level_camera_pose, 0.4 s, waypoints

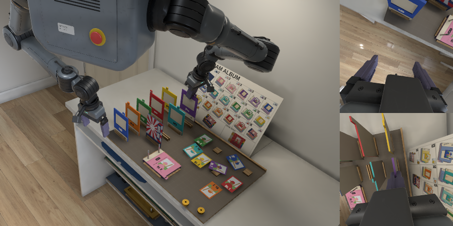R 166 873 1302, -19 96 21, 73 0 69, 3. L -218 888 1048, 9 99 14, 83 0 -56, 94. Base. Camera 1053, 5 60 80, 100 -8 0
R542718575481596521573500569003 L445722512509599514583500444094 B500500500

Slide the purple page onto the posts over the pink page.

R541688572475595521576505564000
